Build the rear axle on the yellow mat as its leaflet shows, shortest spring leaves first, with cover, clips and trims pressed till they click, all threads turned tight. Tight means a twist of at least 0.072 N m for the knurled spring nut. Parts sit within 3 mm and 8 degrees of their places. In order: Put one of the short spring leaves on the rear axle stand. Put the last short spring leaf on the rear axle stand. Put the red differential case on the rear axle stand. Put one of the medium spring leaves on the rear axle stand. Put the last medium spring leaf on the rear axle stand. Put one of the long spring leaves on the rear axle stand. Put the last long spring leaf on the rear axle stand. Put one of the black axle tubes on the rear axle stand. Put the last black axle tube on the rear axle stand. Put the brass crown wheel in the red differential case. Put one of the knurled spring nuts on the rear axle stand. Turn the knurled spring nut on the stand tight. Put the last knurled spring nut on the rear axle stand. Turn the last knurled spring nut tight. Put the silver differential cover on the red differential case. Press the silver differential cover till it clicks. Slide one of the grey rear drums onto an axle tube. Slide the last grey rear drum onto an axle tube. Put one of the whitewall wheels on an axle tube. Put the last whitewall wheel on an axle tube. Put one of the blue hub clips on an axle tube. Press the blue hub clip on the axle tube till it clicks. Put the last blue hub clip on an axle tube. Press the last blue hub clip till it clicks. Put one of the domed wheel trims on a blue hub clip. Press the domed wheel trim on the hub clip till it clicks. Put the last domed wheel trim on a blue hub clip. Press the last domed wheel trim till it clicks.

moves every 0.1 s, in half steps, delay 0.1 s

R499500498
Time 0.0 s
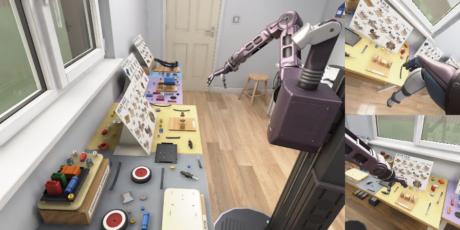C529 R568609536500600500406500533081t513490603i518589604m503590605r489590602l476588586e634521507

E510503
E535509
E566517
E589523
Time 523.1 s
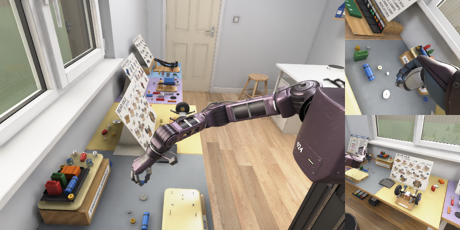C529 R479644388499600507409502459006t512529605i520547606m505549606r492536548l482534544e553600439

R538502611533488499500
R539504614538486498500
R539506614541486495500
R538510616544488494500
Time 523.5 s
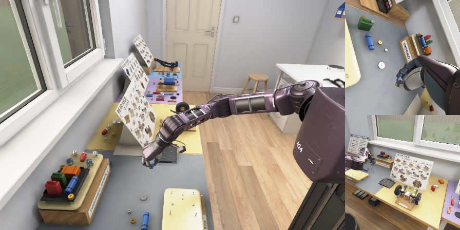C529 R486645413498595532413514453006t512529605i520547606m505549606r492536548l482534544e561596453

R539512614544488494500e535476547
R539514614544488494500e535476545
R538516616546490493500t501509497m500494497
R539520614547492491500
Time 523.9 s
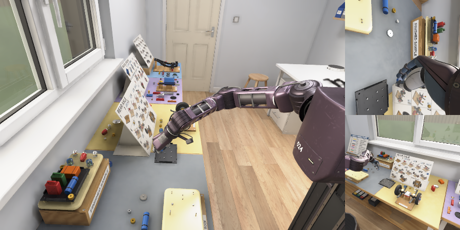C529 R494648439497580560418533453006t512529605i520547606m505549606r492536548l482534544e569592463

R539522614547492491500
R541524615547494491500
R544524612547496491500
R546528613550496490500
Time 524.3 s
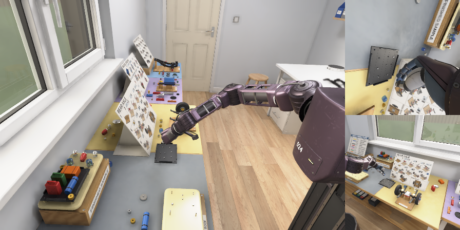C529 R503652464498555583423552463007t512529605i520547606m505549605r492536548l482534544e576592468

R547528611550498490500
R549532610550500490500e521508507
R551532600546500493500
R550530588543500496500
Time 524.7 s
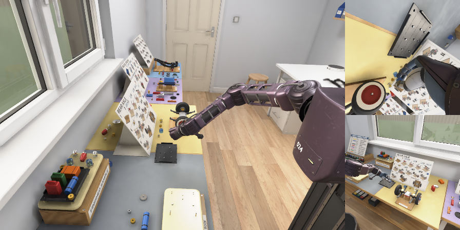C529 R513658489500523597428568484007t512529605i520547606m505549605r492536548l482534544e581594469

R544526566536502498500
R533520544526502500500
R517510520513500499500
hold
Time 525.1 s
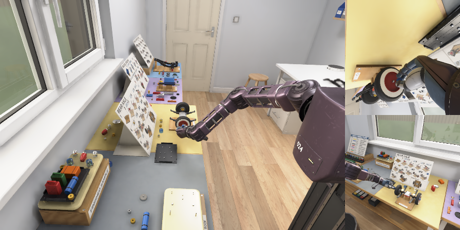C529 R521662502501500600429570501007t512529605i520547606m505549605r492536548l482534544e583597469

R501500498
hold
hold
R498502499499502502500
R495504502
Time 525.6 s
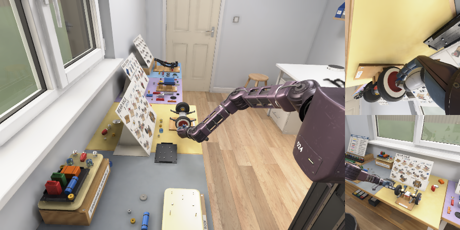C529 R522662502501499600429571501007t512529605i520547606m505549605r492536548l482534544e583598468

R494504504
R497500507
R501498509
R502498510
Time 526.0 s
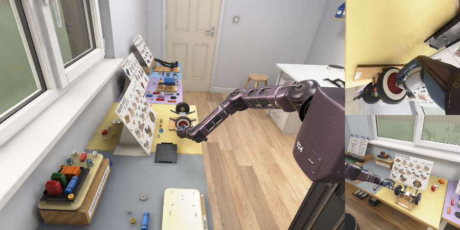C529 R521663504502500600429570501007t512529605i520547606m505549605r492536548l482534544e582598468

R501498509
R501498509
hold
R501498503
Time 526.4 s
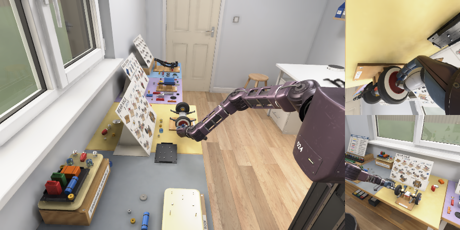C529 R521663506501500600429570501006t512529605i520547606m505549605r492536548l482534544e582598468

R501498503
hold
hold
Rt501505499i500498499m500497499
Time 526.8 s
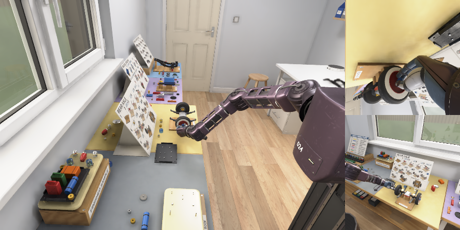C529 R521663506501500600429570501007t512528605i520546606m505549605r492536548l482534544e582598468

Rt500501500i500499500m500499500
Rt500498500i500502500m500502500
Rt500496500i500505500m500504500
Rt500494500i500510500m500507500r500500501l500500501
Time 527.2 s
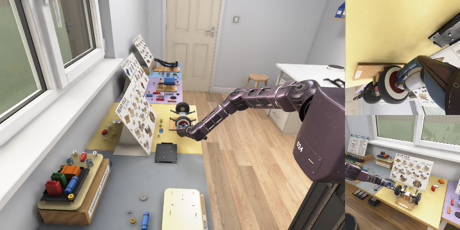C529 R521663506501500600429570501010t512526605i520547606m505550605r492536548l482534544e582598468

Rt501496499i500508500m500506500r500500503l501498502
Rt501499499i500504500m500503500l501499504
Rr500500503l500500503
R502498496t500501500m500499500r500498504l500500502
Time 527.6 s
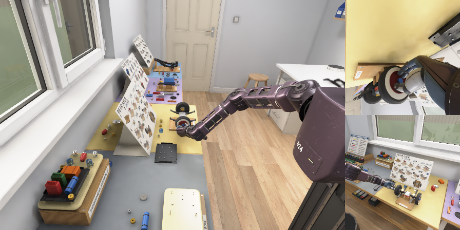C529 R521663506502500600429570501021t513523604i520555606m505556605r492536551l482533546e582598468

R500498494l500500501
R501498492r500499503l500500501
R500498489l500500501
R498500490l500500501
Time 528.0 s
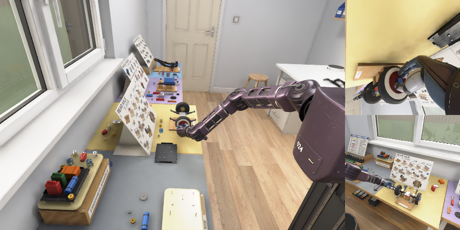C529 R521663505501500600429570501019t513523605i520555606m505555605r492534554l482533548e582598468

R492504494l500500501
R487508499l500500501
R485510500
R489506500
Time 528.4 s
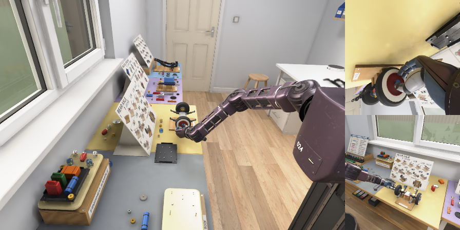C529 R519664505502500600429570501019t513523605i520555606m505555605r492534555l482533549e580600466

R494502498
hold
Rt500503499
Rt500504499
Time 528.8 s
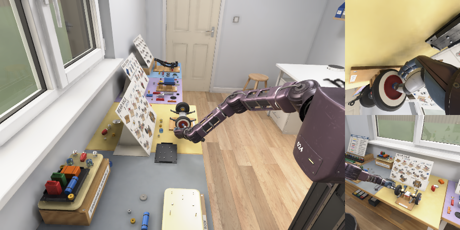C529 R518665505502500600429570501022t513521605i520555606m505555605r492534555l482533549e579600465

R500500500t500505499
R501500503
R500500504t500506499
Rt500507499
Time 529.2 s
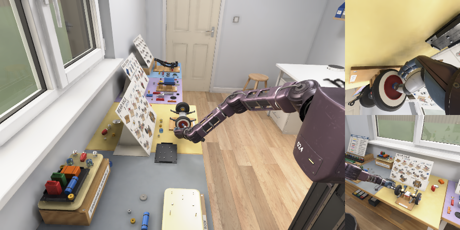C529 R518665505502500600429570501022t513521605i520555606m505555605r492534555l482533549e579601465

R500500504
Rt500508499
hold
R500500504t500509499
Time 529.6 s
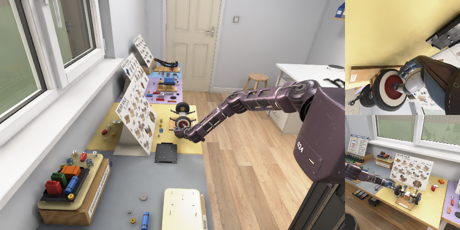C529 R518665505502499600429570502022t512521605i520555606m505555605r492534555l482533549e580601465

Rt500509498
Rt501510498
R498500506498500499500
hold
Rt501510498
R496500498t501511497
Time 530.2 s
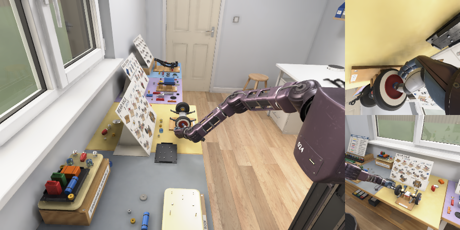C529 R518665505502500600429570501021t512521605i520555606m505555605r492534555l482533549e579600465

R494498484
R489494474t501511497
R484486472t500507498
R487482479t499496501
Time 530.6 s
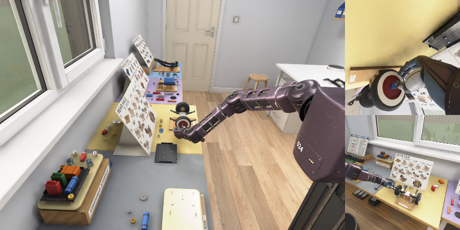C529 R516664502502500600429570501011t513531603i520555606m505555605r492534555l482533549e579600465

Rt499493502
Rt500493502
Rt500496501
hold
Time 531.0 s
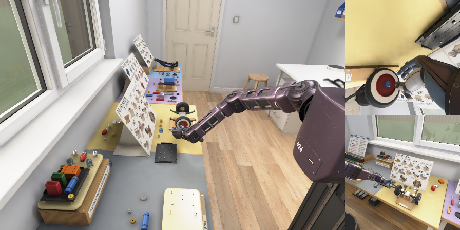C529 R515662500502500600429570501018t513525604i520555606m505555605r492534555l482533549e578600465

R496488494495500502500t500489500i500510500m500510500
R488464486484500508500t500478500i500522500m500522500
R481434477470500515500t500479500m500521500
R476404468457502521500
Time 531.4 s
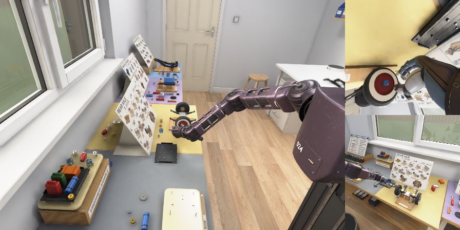C529 R513658499501509600426567495046t513510605i520570606m505569606r492534555l482533549e581595469

R472390458448504521500
R473388452447504519500
R477406451453504513500i500501500
R485432459466504509500
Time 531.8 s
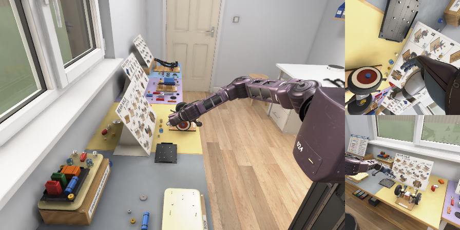C529 R508637490500543590417551475064t513501605i520577606m505578605r492534555l482533549e586582475

R491458470477502508500
R497480486
R500494496
hold
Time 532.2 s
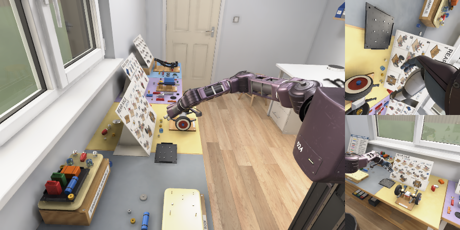C529 R506630485499556583415543470064t512501605i520578606m505578605r492534555l482533549e587580476

hold
B500499500
B502495500
B504489500
B507482500
